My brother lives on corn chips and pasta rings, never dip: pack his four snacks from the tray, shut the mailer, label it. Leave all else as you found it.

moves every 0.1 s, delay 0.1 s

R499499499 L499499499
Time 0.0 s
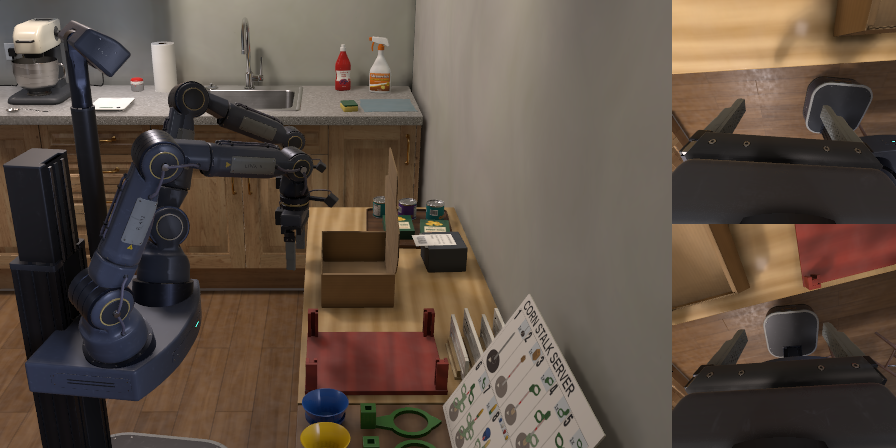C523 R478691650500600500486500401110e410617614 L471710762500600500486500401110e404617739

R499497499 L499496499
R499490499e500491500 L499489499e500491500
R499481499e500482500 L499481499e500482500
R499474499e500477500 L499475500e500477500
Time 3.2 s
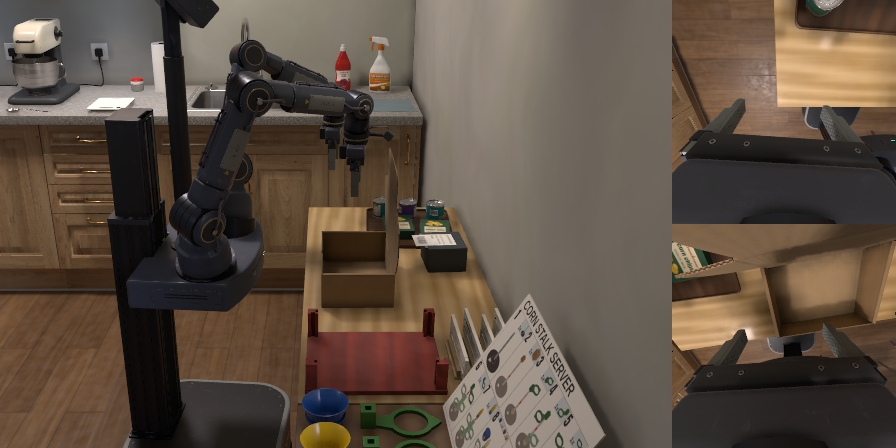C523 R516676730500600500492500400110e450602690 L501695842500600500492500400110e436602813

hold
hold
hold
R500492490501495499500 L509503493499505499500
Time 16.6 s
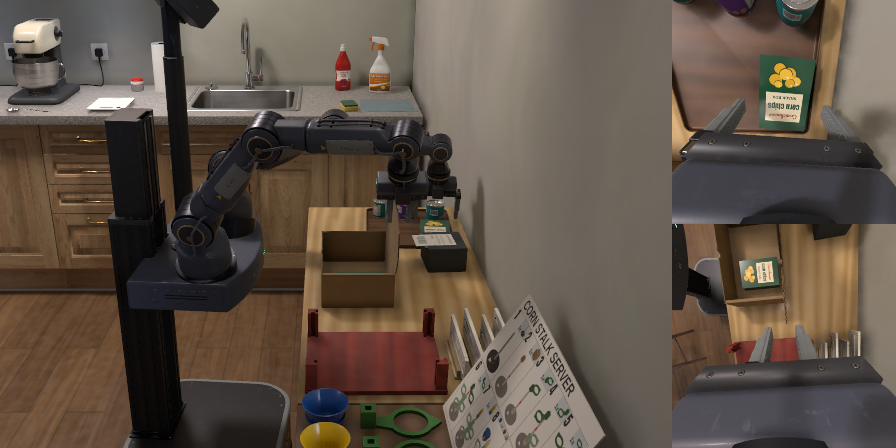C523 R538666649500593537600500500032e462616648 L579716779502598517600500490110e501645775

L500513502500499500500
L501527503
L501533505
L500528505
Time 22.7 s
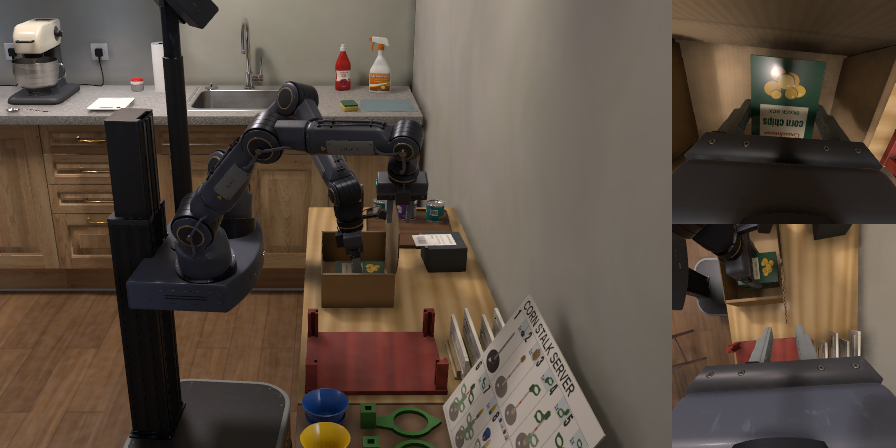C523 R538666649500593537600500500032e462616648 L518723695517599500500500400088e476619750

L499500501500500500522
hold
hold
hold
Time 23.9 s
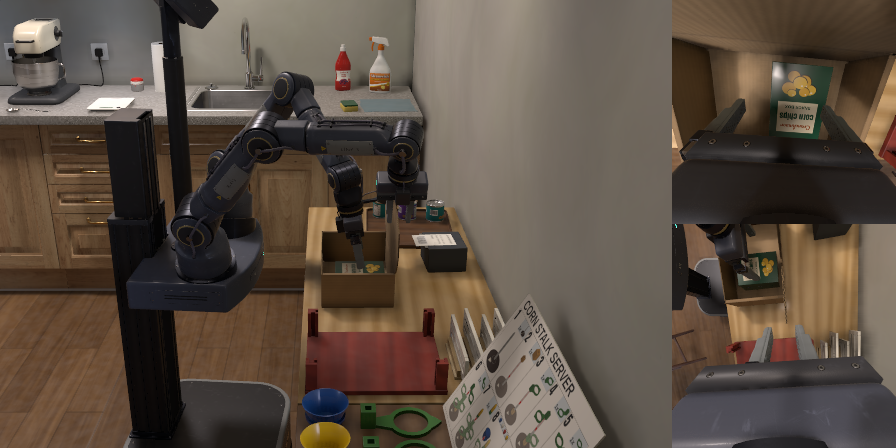C523 R538666649500593538600500500032e462616648 L519713703520598500500500400110e472614757

L506482552500501497497
L506487553500501496497
L506489554499501496497
L507491555498501497497
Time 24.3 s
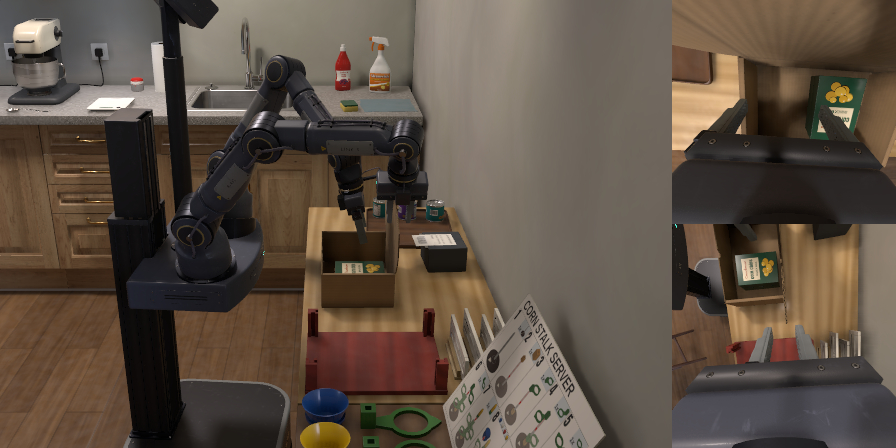C523 R538666649500593538600500500032e462616648 L522706725525597498498499400101e466606773

L509494554499501497497
L510497554499501497497
L510499552499501497497
L513500553499500498497
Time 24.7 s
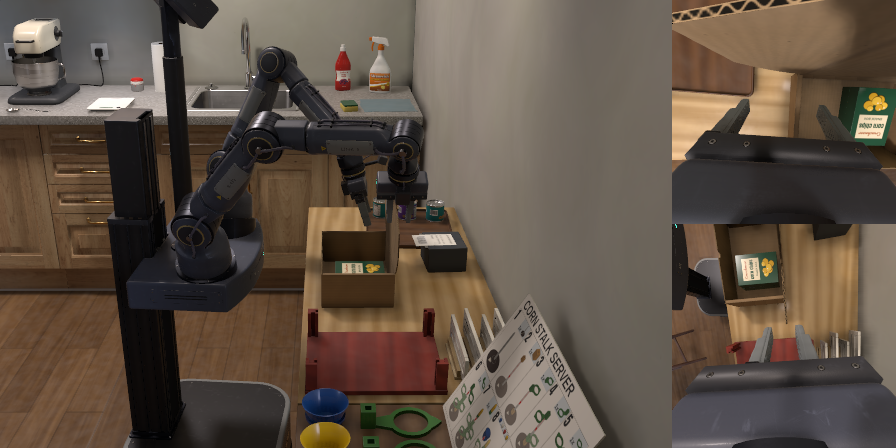C523 R538666649500593537600500500032e462616648 L526704747529596495496496400095e460603789

L516501553499500498497
L521502551499500498497
L523503548500500499497
L528503547500500500497
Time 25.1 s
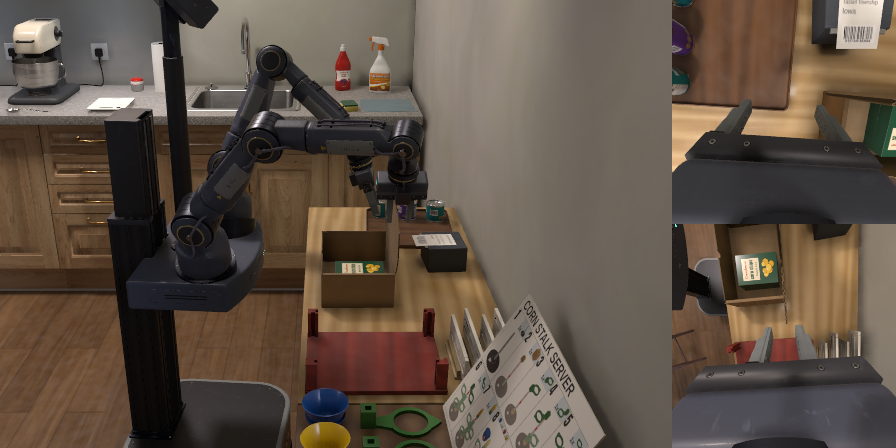C523 R538666649500593537600500500032e462616648 L534705769532595494495495400089e457603799

L531503544500499500497
L534503542501499500497
L536504540502499501497
L537504538502499501497
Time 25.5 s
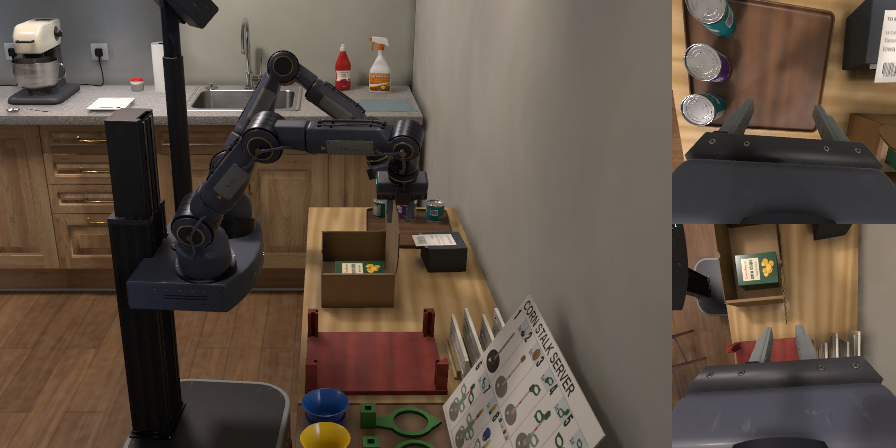C523 R538666649500593537600500500032e462616648 L548707788531595494496495400083e463608805

L538504538502498501497
L539504538502498501500e530528511
L539505535501499502500e531531510
L539506535501499502500e533535506
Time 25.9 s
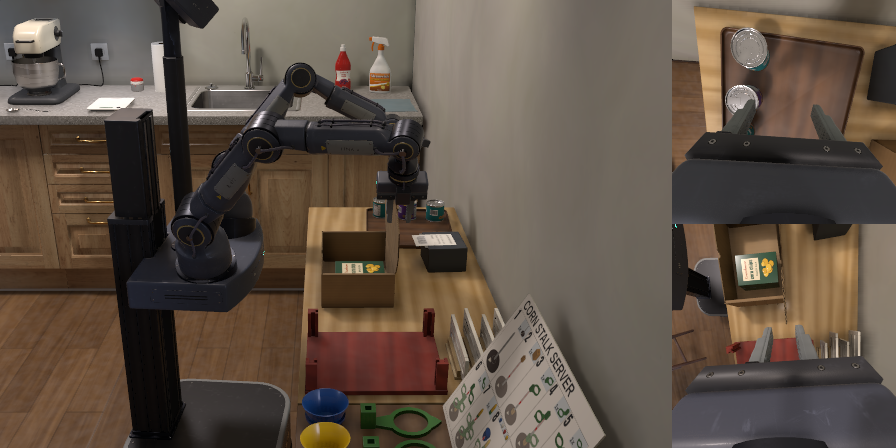C523 R538666649500593537600500500032e462616648 L565709803528596497498498400080e475618809

L538507532502499501500e532537502
L530508526502499500500
L522508518501499500500
L511505509501499500500
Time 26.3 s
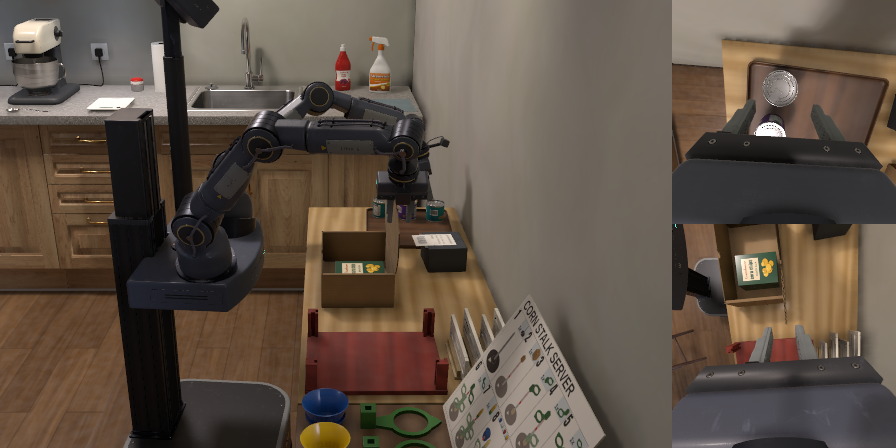C523 R538666649500593537600500500032e462616648 L579712816526597499499499400080e487632811

L503501502
hold
hold
hold
hold
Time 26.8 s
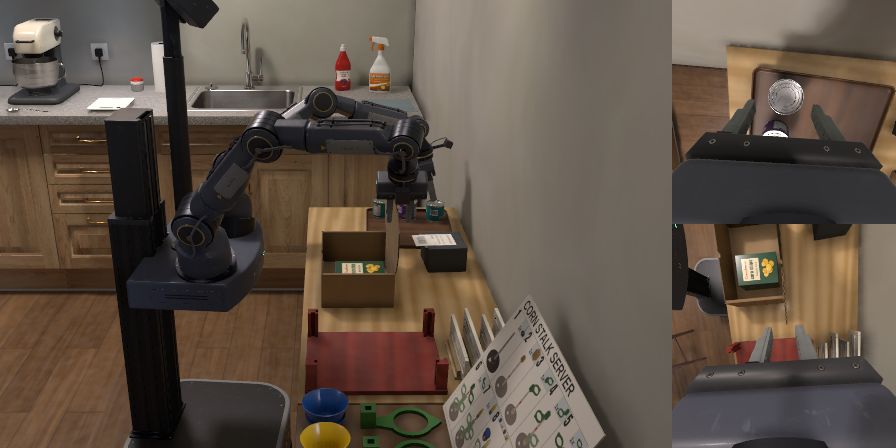C523 R538666650500593537600500500032e462615648 L581713817526597500500500400080e490636811

L499499499
hold
L500498499
hold
hold
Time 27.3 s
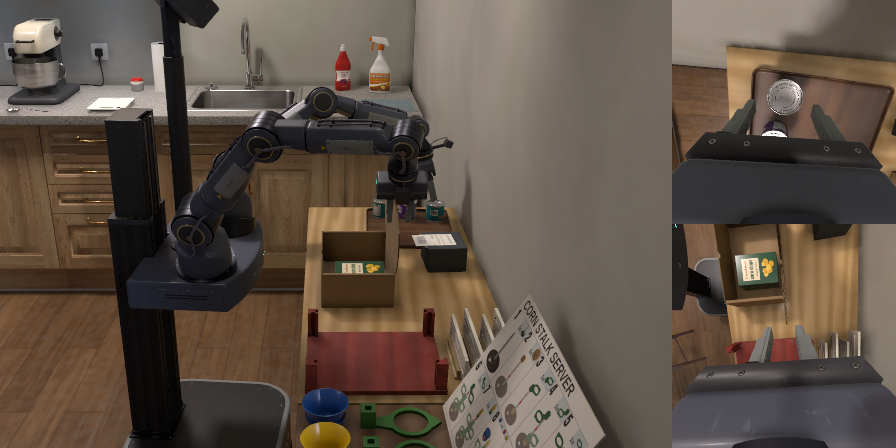C523 R538666649500593537600500500032e462616648 L582713817526597500500500400080e490636811

L498500500
L501507499
L505519499
L508529499
L508531499
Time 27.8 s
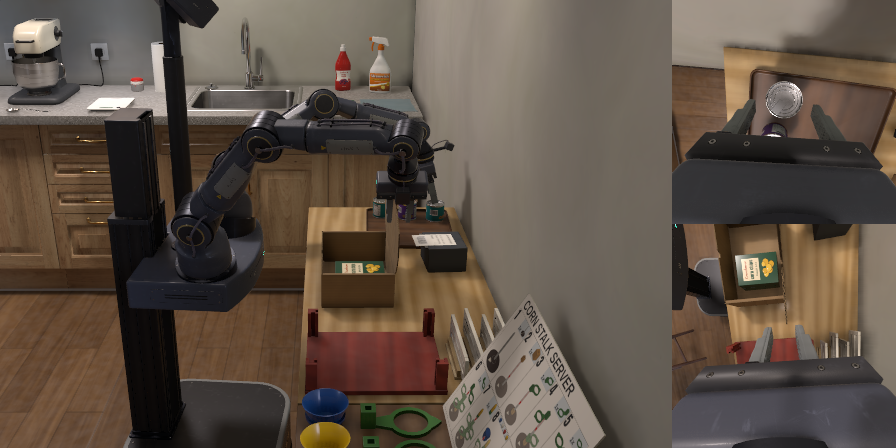C523 R538666649500593537600500500032e462616648 L583717816526597500500500400080e492639810

L505523499
L501510500
R498499500
hold
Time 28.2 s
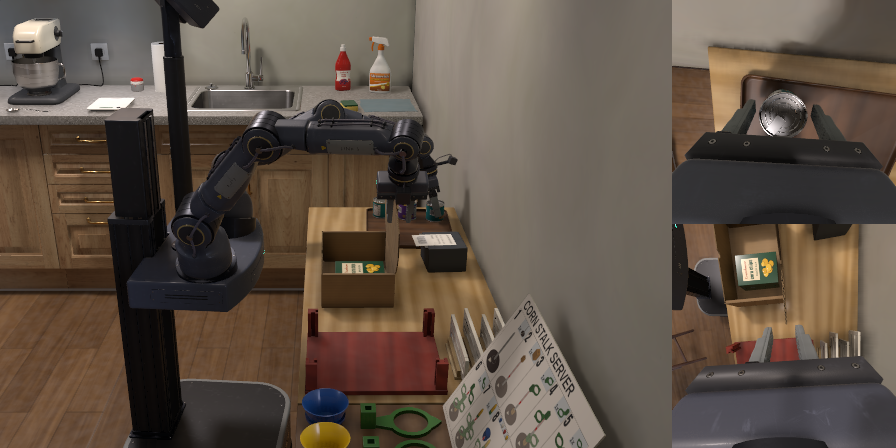C523 R538666650500593537600500500032e462615648 L585727816526597500500500400080e496645810

L499499500500500500473
hold
hold
hold
hold
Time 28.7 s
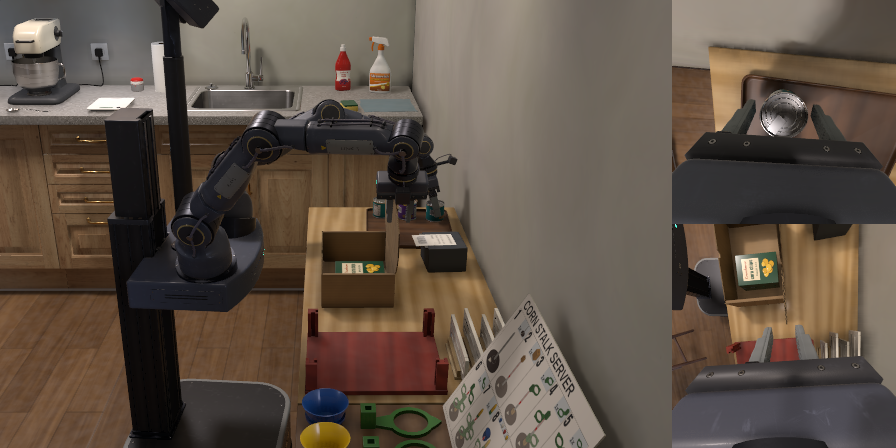C523 R538666650500593537600500500032e462615648 L585727816526597500500500400078e496645810

hold
hold
hold
L499499499500500500495
hold
hold
L499499500
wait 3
L494486495500500499500
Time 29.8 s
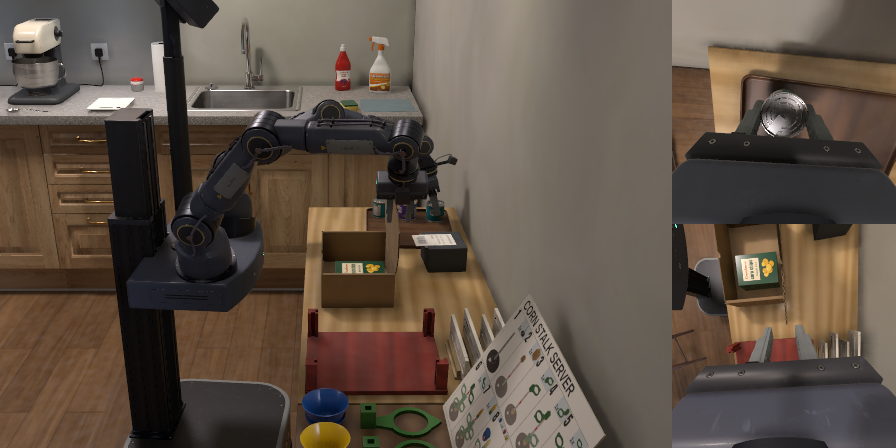C523 R538666650500593537600500500032e462615648 L585727816526597500500500400057e496646810

L486473488499500499500
L475467478
L465473470498501499500
L460477466
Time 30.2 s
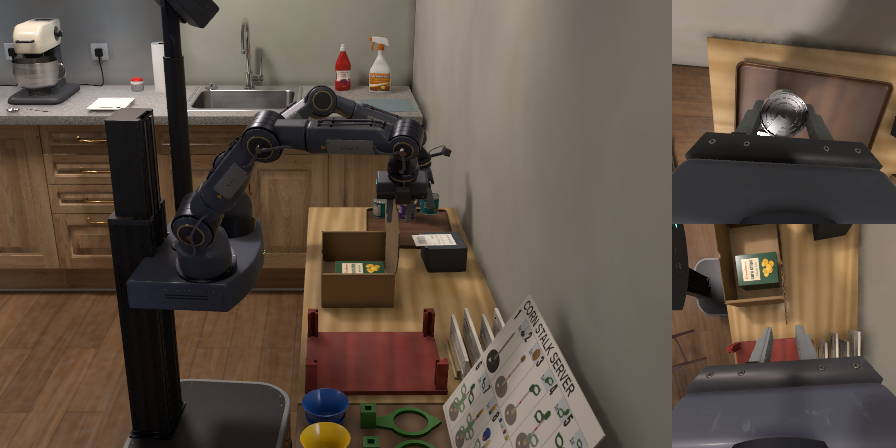C523 R538666650500593537600500500032e462615648 L578717810527596499500499400057e490635809

L458480465498501499500
L456482465
L455483466499500499500
L455484465499500499500
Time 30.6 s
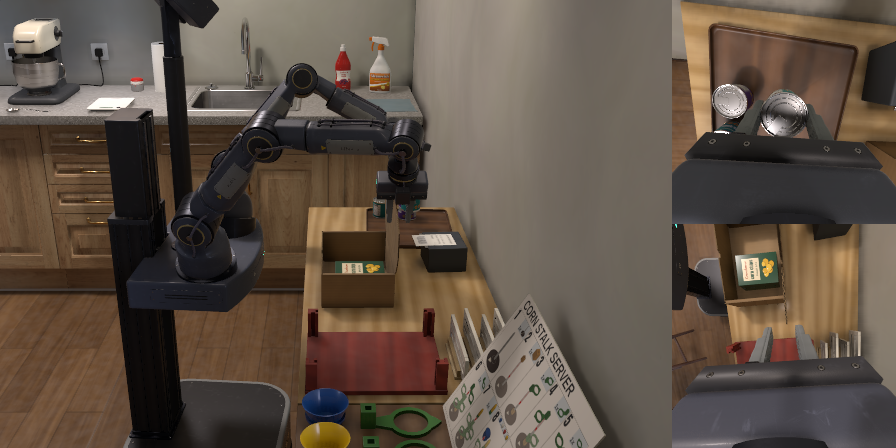C523 R538666649500593537600500500032e462616648 L560709795529596497499497400057e476618807

L456485466499501500500
L456486463499501500500
L459487462
L463488459
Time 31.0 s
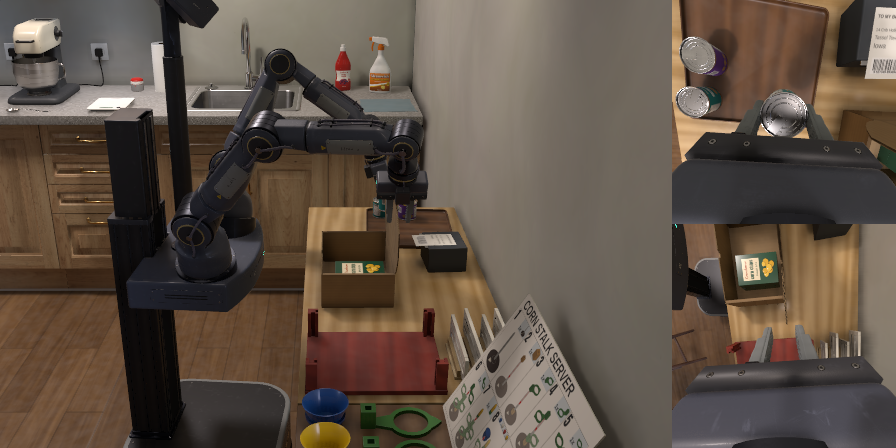C523 R538666649500593537600500500032e462616648 L541703780530595495498496400057e462606803

L466488457
L470488452
L477490449500500501500
L484493447501500501500
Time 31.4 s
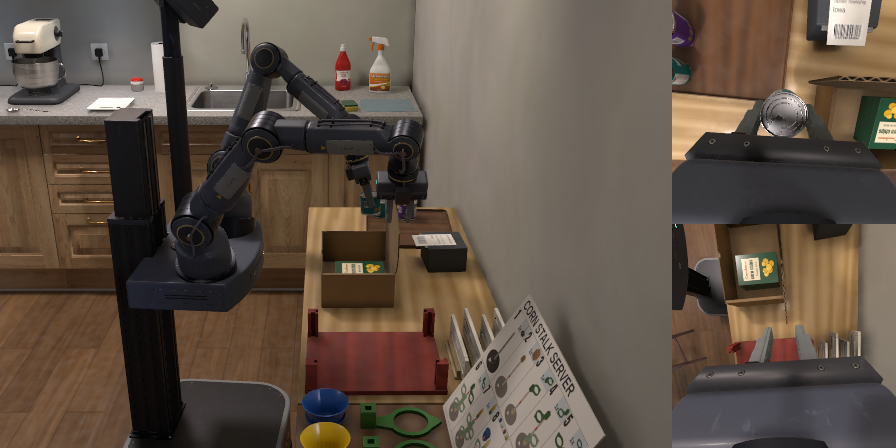C523 R538666649500593537600500500032e462616648 L528699760530595495498496400057e454601799

L488496445501499501500e515502476
L494500445501499501500
L498507445501500501500
L501520451501500501500
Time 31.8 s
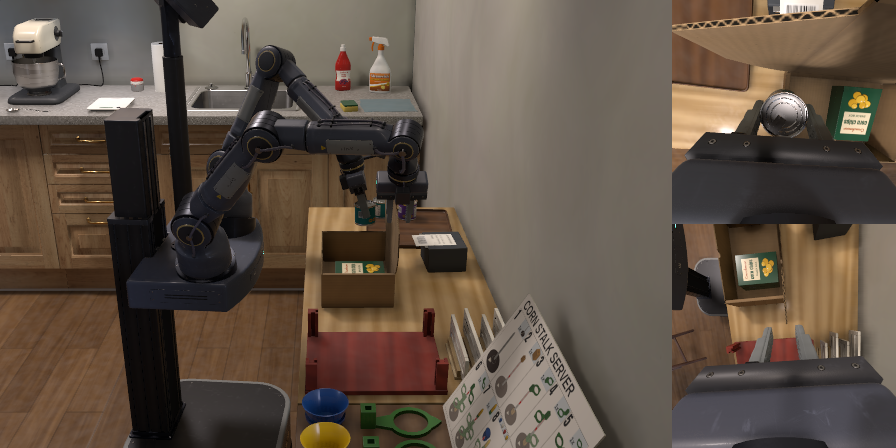C523 R538666649500593537600500500032e462616648 L524698737528596498499498400057e459602788

L503532459501500501500
L504542471
L503543483500500500500
L501538492
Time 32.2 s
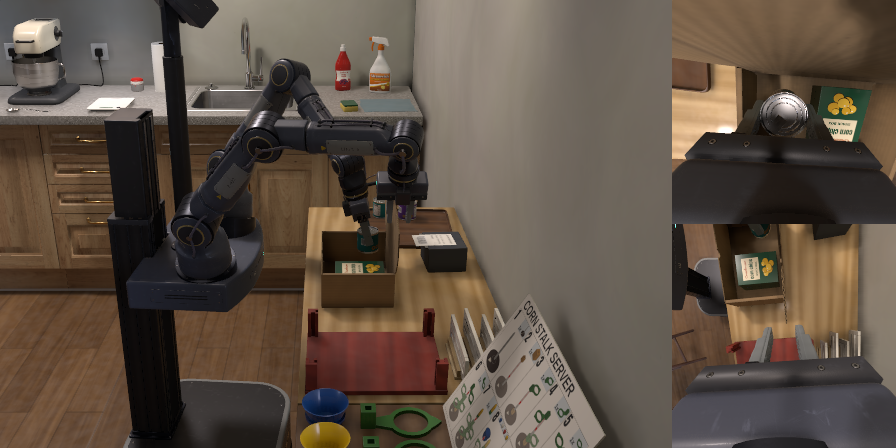C523 R538666649500593537600500500032e462615648 L526713721526596500500500400057e470608772

L500530497500500500500
L499522500
L500516501
L499508501
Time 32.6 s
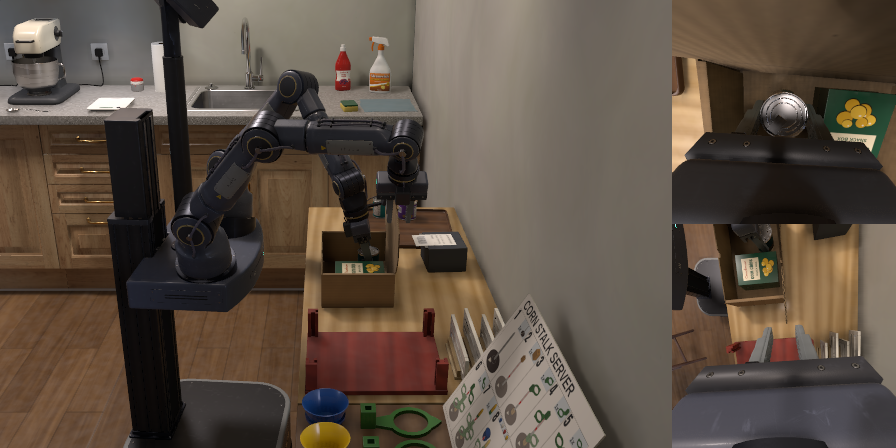C523 R538666649500593537600500500032e462615648 L526726719526597500500500400057e475614763

hold
L499499501
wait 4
L499499502
hold
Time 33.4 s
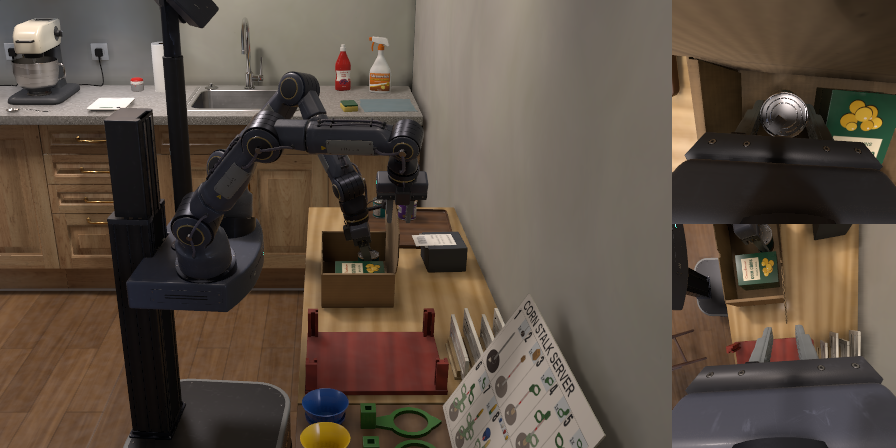C523 R538666649500593537600500500032e462615648 L526727719526597500500500400057e476615762

hold
hold
L500500501500499500512
hold
L499500501500500500500
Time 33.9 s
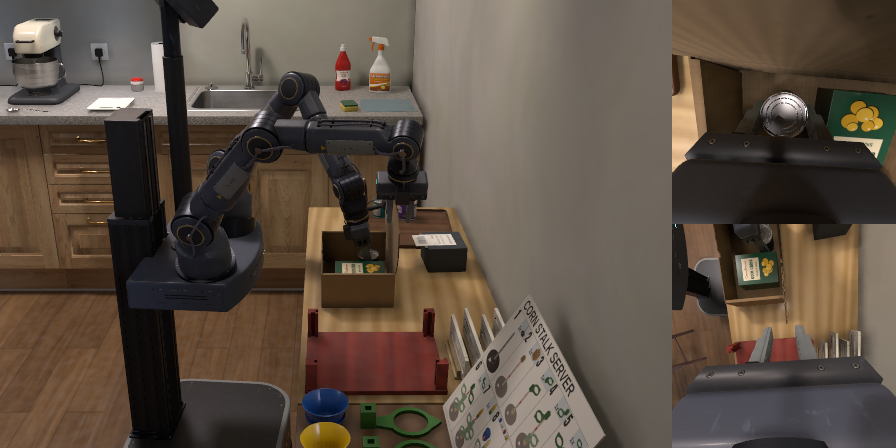C523 R538666649500593537600500500032e462615648 L526727719526597500501500400057e476615762

hold
hold
hold
L499491500
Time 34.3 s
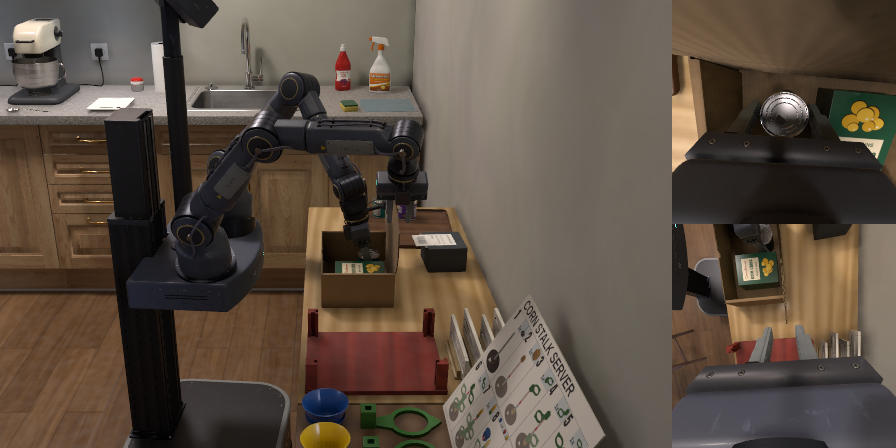C523 R538666649500593537600500500032e462615648 L526727720526597500500500400069e476615762

L500477500
L500463501500500500510
L499453504501501500500
L499455515
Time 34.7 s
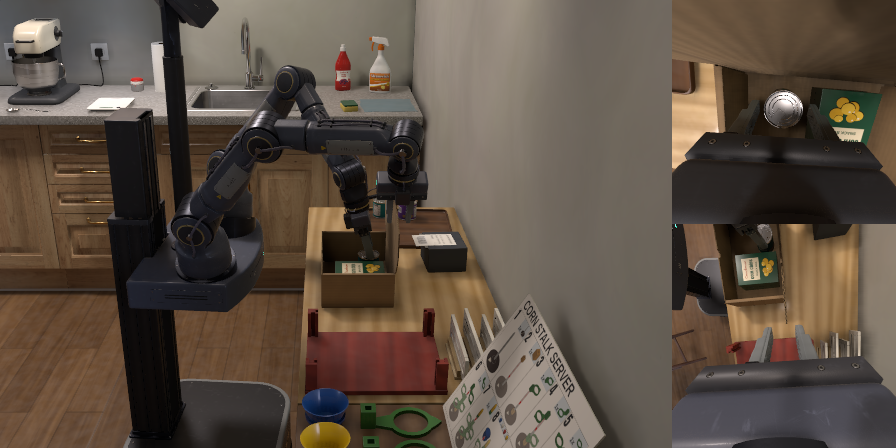C523 R538666649500593537600500500032e462615648 L526716720526597500500500400069e473611766

L500464531501500499500
L500478546
L500489552
L500496553500501501500
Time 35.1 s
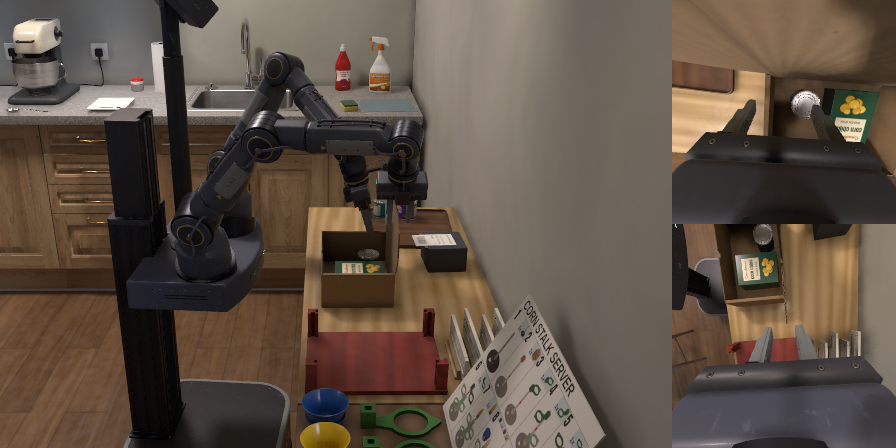C523 R538666649500593537600500500032e462615648 L526703734527596501500501400079e465605778

L501499554
L502501555
L503503555
L504504554500499501500
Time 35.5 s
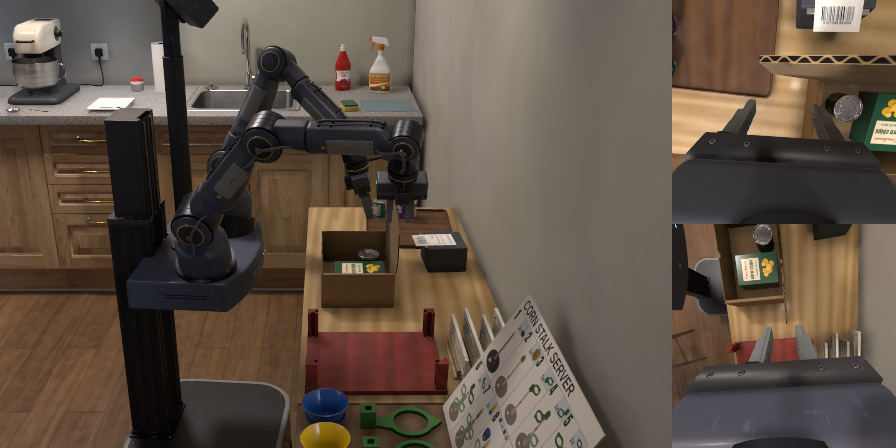C523 R538666649500593537600500500032e462616648 L527703757526597501499501400079e459602792

L505504552500499502500
L507504553
L508504552500500502500
L508505553
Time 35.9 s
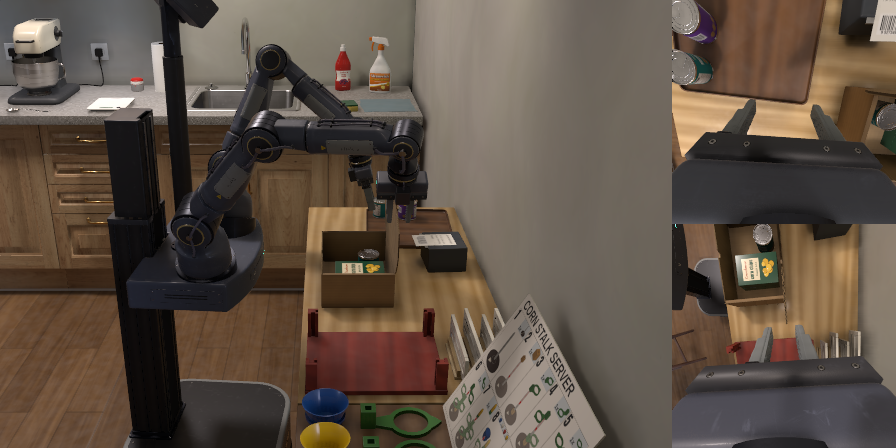C523 R538666649500593537600500500032e462616648 L530705779524597501499501400079e456603801

L508505552500500502500
L508505552500499502500
L509506553500499502500
L510507553500499502500
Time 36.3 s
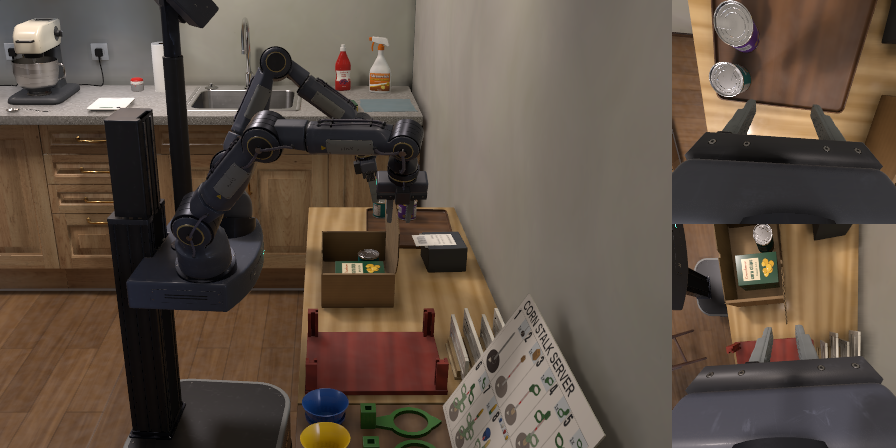C523 R538666649500593537600500500032e462615648 L534708801521598500500500400079e457606808

L510508551500500502500e511515518
L508508543
L506510533500500501500
L504508519
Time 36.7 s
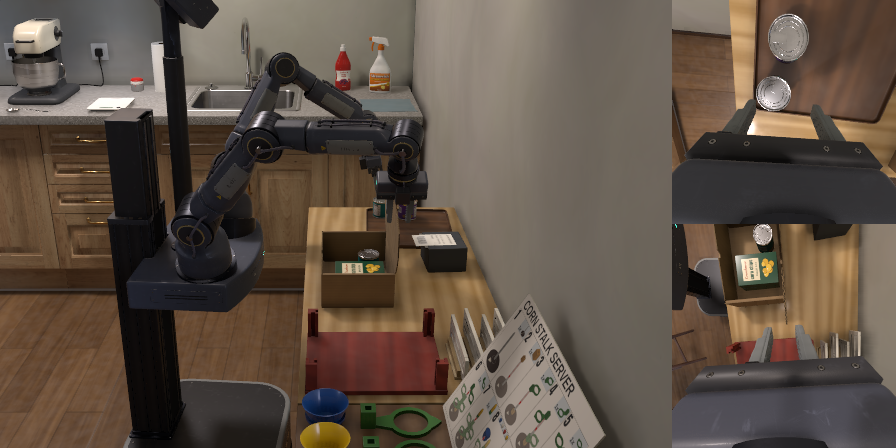C523 R538666650500593537600500500032e462616648 L539711821518598500500500400079e461611815

L502504507
L500500501
hold
hold
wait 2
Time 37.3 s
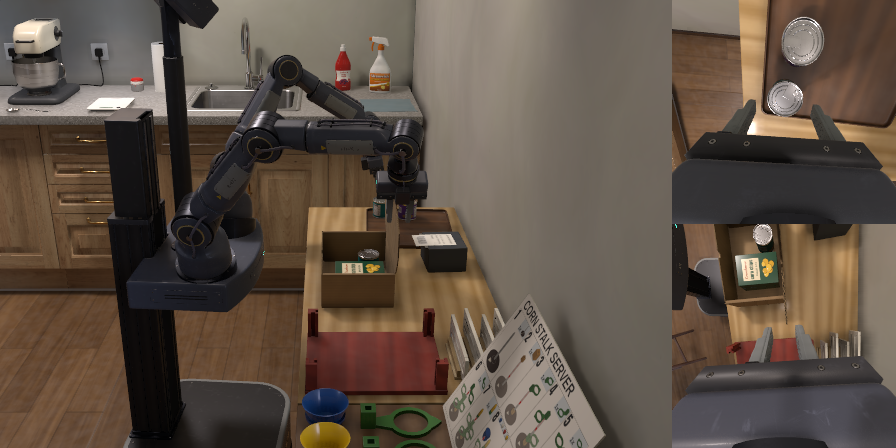C523 R538666650500593537600500500032e462616648 L540713825518598500500500400079e463613817

L499499499
hold
L499499499
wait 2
L500513499
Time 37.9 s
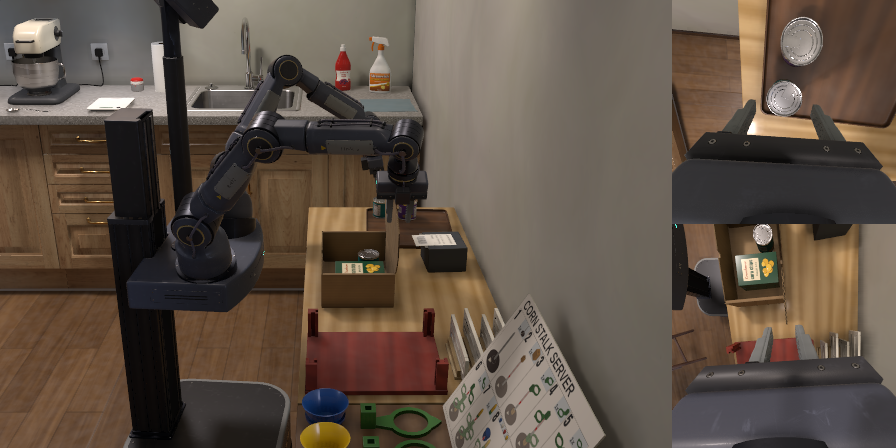C523 R538666650500593537600500500032e462616648 L540713824518598500500500400079e463613816

L501526498
L502532499
L503528500
L502516501
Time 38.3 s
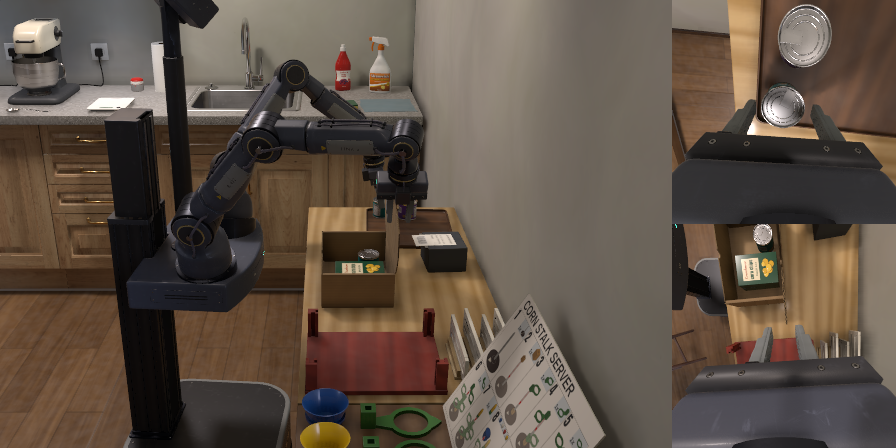C523 R538666650500593537600500500032e462616648 L541724824517598500500500400079e468617817

hold
L500499500
L499499499500500500474
hold
hold
